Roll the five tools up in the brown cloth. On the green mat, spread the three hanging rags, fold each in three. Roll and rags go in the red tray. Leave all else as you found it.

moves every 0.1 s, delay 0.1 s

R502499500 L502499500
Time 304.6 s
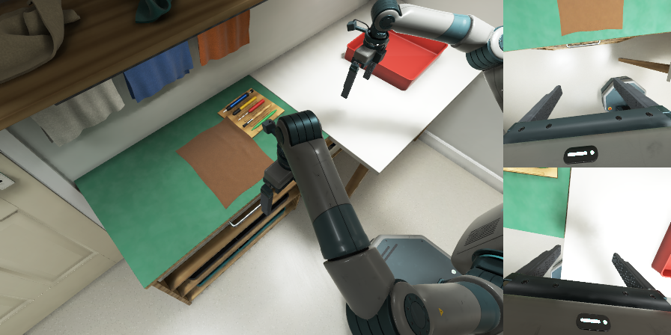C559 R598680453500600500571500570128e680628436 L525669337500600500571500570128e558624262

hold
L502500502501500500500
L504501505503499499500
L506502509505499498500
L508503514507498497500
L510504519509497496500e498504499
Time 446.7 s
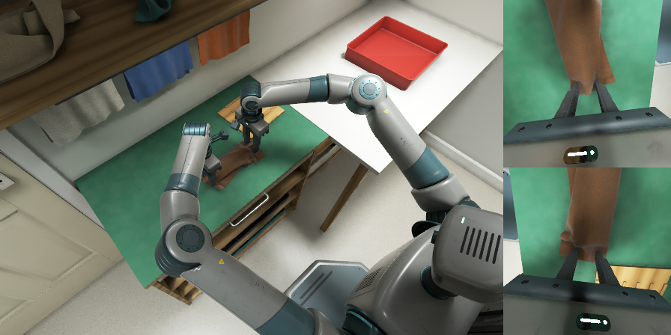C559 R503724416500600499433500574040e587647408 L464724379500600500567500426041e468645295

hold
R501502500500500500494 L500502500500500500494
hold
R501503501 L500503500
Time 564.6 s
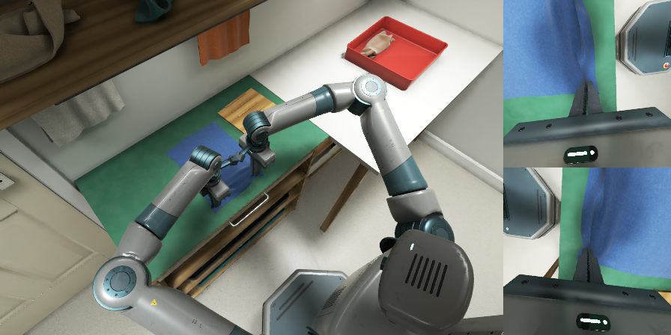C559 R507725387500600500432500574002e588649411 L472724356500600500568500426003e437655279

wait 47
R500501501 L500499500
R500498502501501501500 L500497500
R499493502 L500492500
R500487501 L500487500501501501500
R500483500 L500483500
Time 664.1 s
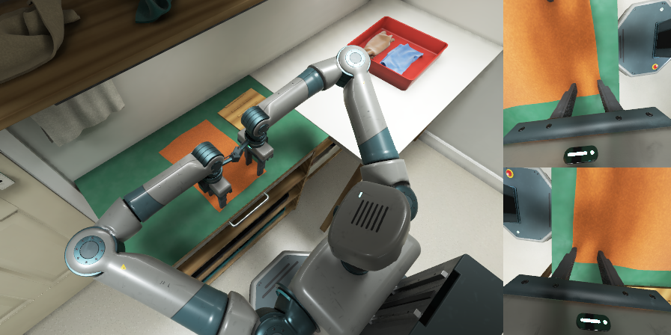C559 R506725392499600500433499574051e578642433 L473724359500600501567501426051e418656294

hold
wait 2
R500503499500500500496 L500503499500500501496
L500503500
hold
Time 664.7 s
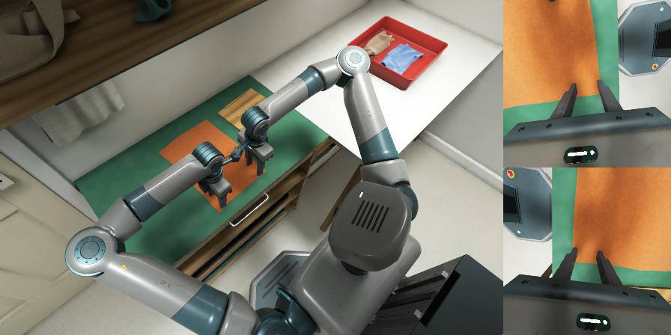C559 R506725391500600500433500574047e578642433 L473724359500600500567501426051e418656295

hold
hold
hold
R499503501501500500494 L499502501501500500494
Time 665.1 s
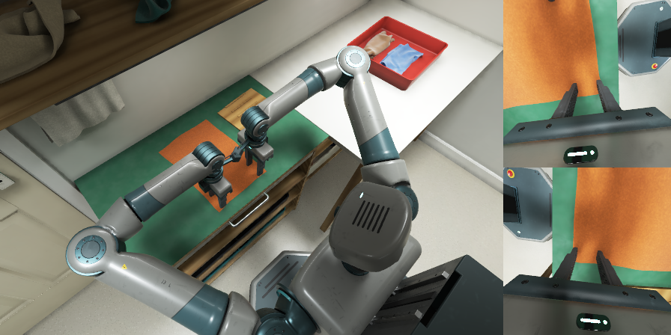C559 R506725391500600500433500574047e578642433 L473724359500600500567500426048e418656295

hold
hold
L499503501
R499502501500500501494 L499503501501500501494
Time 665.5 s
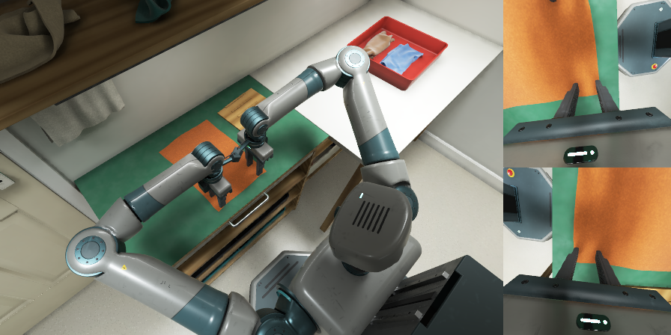C559 R506725391500600500433500574042e577642433 L473724359500600500567500426042e418656295

R499502502
R499503502
L498503501
R499503502501500501494 L498502501500500500494
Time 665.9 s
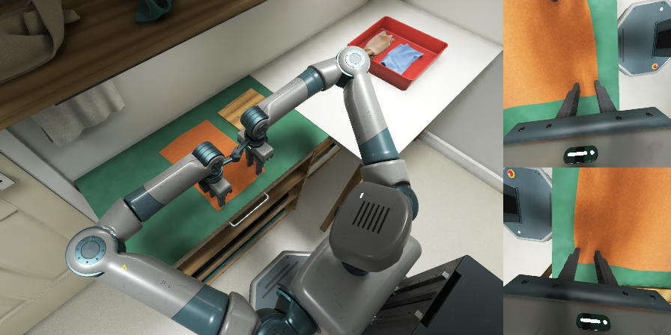C559 R506725391500600500433500574036e578642433 L473724359500600500567500426037e418656295

hold
L498503501
L499503501501499501500
R499503502501500500494 L499503501501499501495
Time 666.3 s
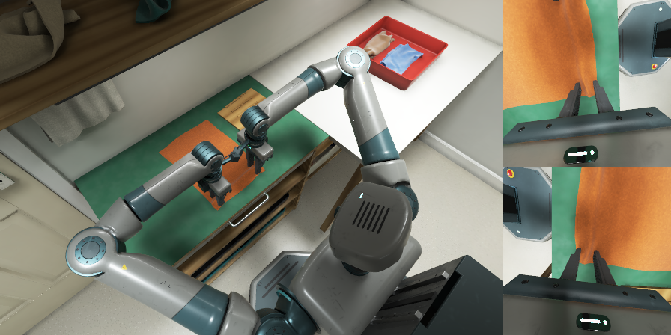C559 R505725392500600500433500574031e578642433 L473725359500600500567500426031e418656295

hold
R498503502 L499503501
hold
R498503502501500501494 L498503501500500501494
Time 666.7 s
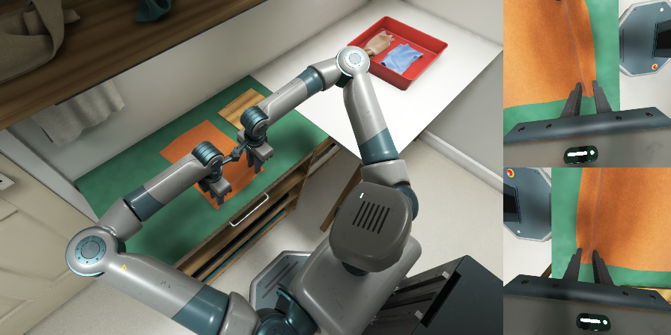C559 R505725392500600500433500574025e578642433 L473724359500600500568500426026e418656295

hold
hold
R499503502 L498503501501500500500
hold
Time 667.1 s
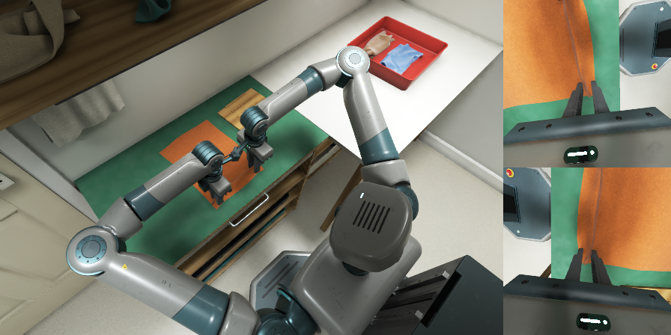C559 R505725392500600500433500574020e577642433 L473725359500600500567500426021e418656295

L499503501501500500497
L499503501501500501496
hold
hold
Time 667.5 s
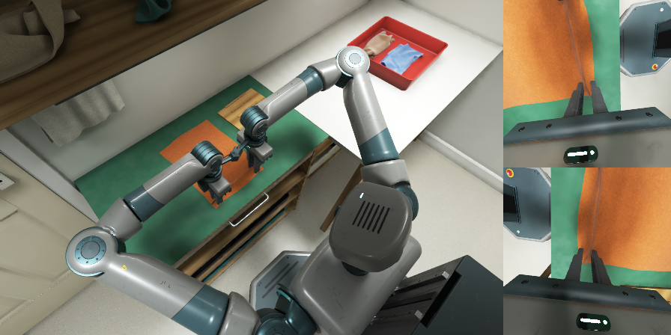C559 R505725392500600500433500574020e578642433 L473724360500600500567500426018e418656295

R499503502500500500490 L499503501500500501491
R498503502500500500490 L499503501500500500491
R498503502501500501494 L499503501
R498503502501500501495 L498503501501500500495
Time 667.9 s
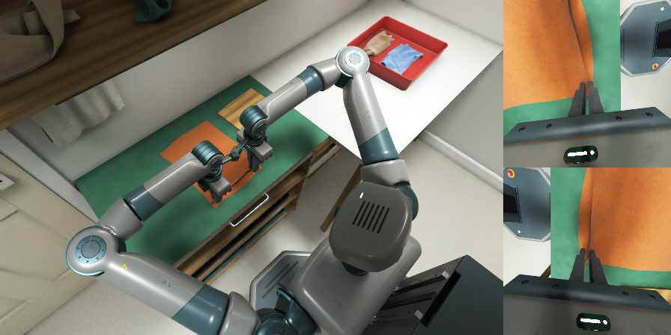C559 R505725392500600500433500574010e577642433 L472724360500600500567500426008e418656295

hold
R500503501
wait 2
R500500501 L499500500
R500497501 L499497501
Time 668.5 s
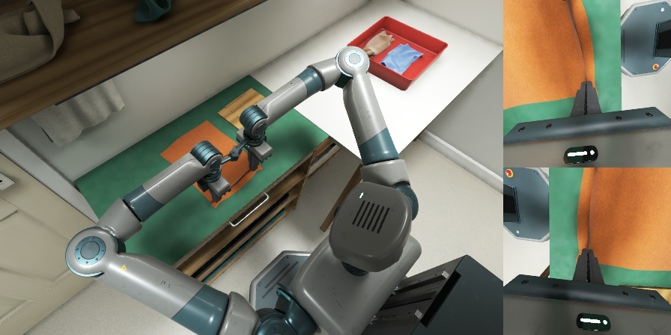C559 R504725392500600500433500574003e577642433 L472724360500600501567501426002e418656295

R500491501 L499492501
R501486500 L500486500
R501482499 L501482499499500501500
R500482500 L500482500
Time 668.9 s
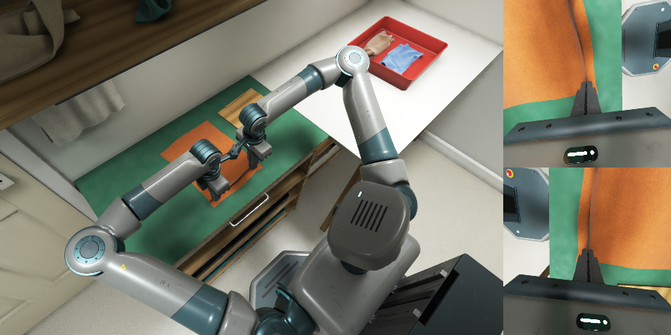C559 R504722393500600500433500574003e578641433 L472723361500600501567501426002e418655295

R498482502 L499482502
R496481504 L496481504
R492477508502500501500 L492477507502500501500
R488474511503500502500e498488494 L488474511503500502500
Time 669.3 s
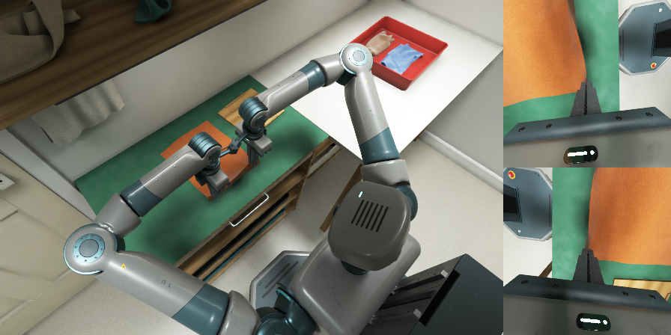C559 R504716394499600500433499574003e579639432 L471716361499600500567500426002e419652295

R485472514504501503500e498486493 L486472514504500503500
R484472515504500503500e497487493 L485472516504500504500
R484472516504500503500 L484472516504500504500
R484472516504500503500 L484473516503500504500
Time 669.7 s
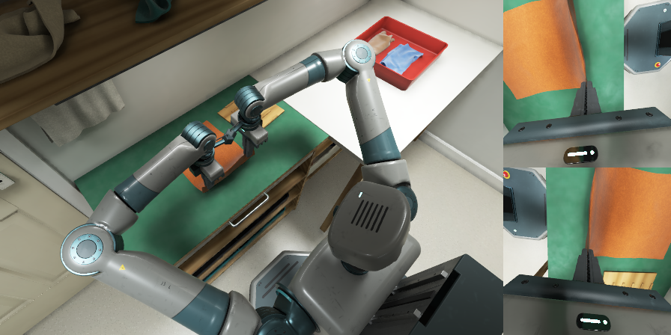C559 R499707398497600504433495574002e579634430 L467707366497600503567505426002e421647294

R483473516504500503500 L483473517503500504500
R482474517504500504500 L482473517504500504500e506487502
R482475519504500504500 L481475518504500504500e506489502
R481477520504500504500 L480477519505500504500e505491502
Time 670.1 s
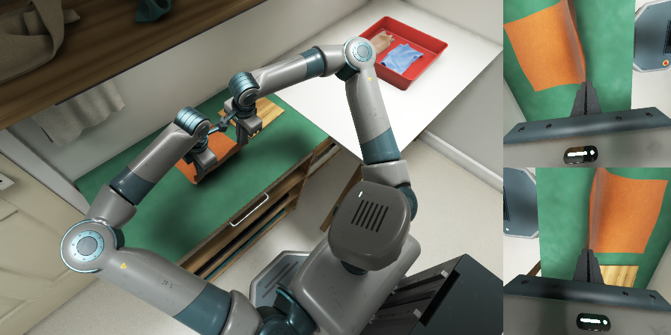C559 R493698404493599508433489574002e577631427 L461698372492599507567510426002e423643295

R479480521505500505500 L479481521506500505500e504494503
R476483523507500506500 L477483523507500506500e504494503
R475486524508500506500 L476486524507500507500
R475488524507500507500 L475488524507500507500
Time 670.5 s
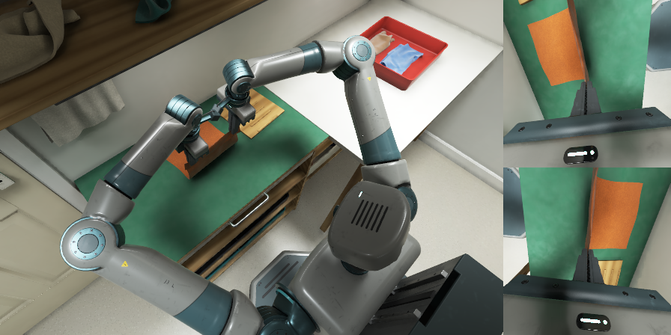C559 R485691412488598514434482573002e575629426 L453691379487598513566518427002e424640296

R475491525507500507500e491500497 L475491525508500507500
R474494525507500507500e491501497 L475494525508500507500
R475498524508500506500 L475498524507500506500
R476502522507500506500 L477502522507500506500
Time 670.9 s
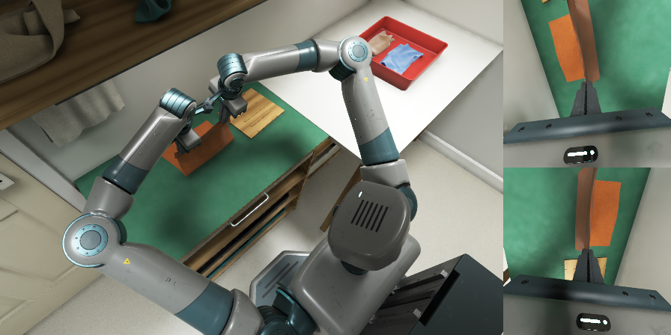C559 R476688420481596521436471571002e572628424 L444688388480596521564529429002e425639297

R479507521506500506500 L479507520506500505500
R481510520505500505500 L481510519506500505500
R483513518505500505500 L482513518505500505500
R484514517505500504500 L483515517505500505500
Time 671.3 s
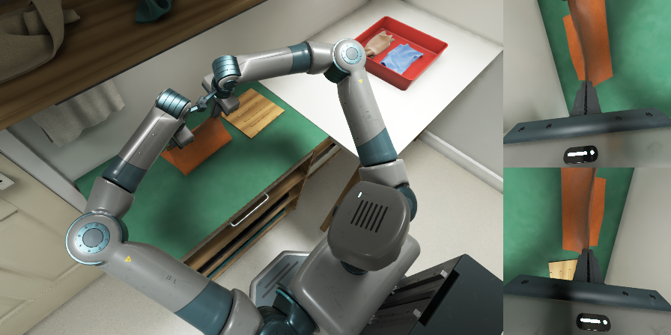C559 R469690428475593528438462569002e569631425 L436690395474593528562538432002e425642298

R484516516505500504500 L484516516505500504500
R484516515505500504500e491510503 L485516515505500504500e498511503
R484516515504500504500e492510502 L484516515504500504500
R485516516504500504500 L484515515504500504500
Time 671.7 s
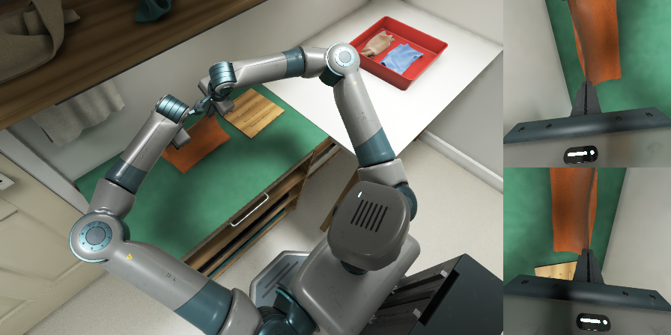C559 R463696434471590533440456566003e566635426 L430696401470590532560544434002e424646300

R485516516504500505500 L485516516504501504500
R485516515505500504500 L485516515505501504500
R488513513504500504500 L488514513504500503500
R490509510503500503500 L490510509503500503500
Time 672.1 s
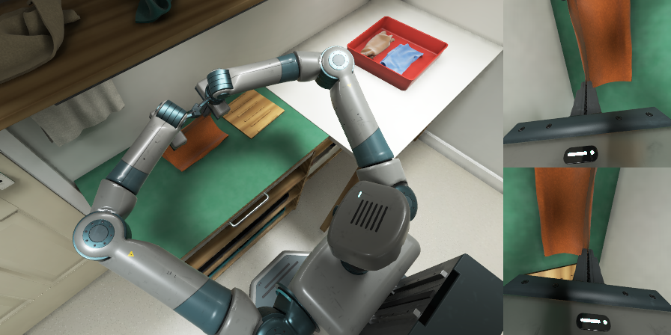C559 R457702440467587537442450564003e564638427 L425702407466587536558550435002e423650301

R495504506502500502500 L495505505502500502500
R498502502 L498501502
hold
hold
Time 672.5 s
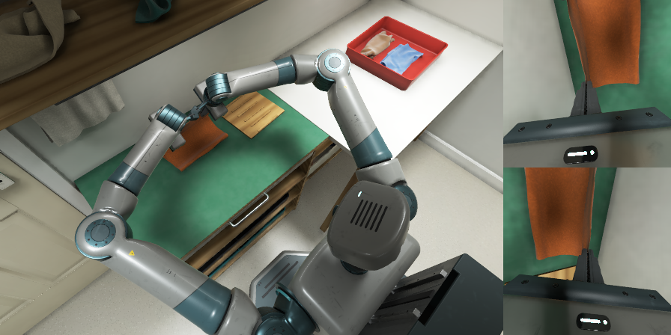C559 R454704443465585539443447563003e563641427 L422705410464585539557553437002e422652302

hold
R499499501 L499499501
R496499503 L497498503
R493498507 L495498506
R491498509 L493498507
